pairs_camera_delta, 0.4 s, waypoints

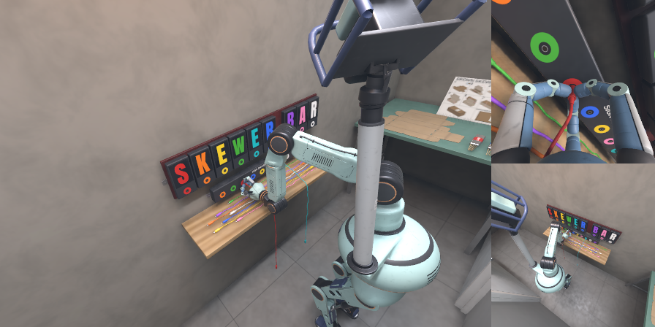R -6 107 1260, -62 -35 70, 60 -78 14, 6, tips 0 -12 132, 9 5 132, -10 6 132. Base. Camera 1661, -10 -82 -56

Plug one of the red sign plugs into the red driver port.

position x=+1 y=+0 z=+0 grip=+13 thumb thumb_x=+0 thumb_y=+23 thumb_z=-21 index index_x=-28 index_y=-16 index_z=-34 middle middle_x=+29 middle_y=-16 middle_z=-33 | base forward=+0 left=+0 turn_left=+0.0
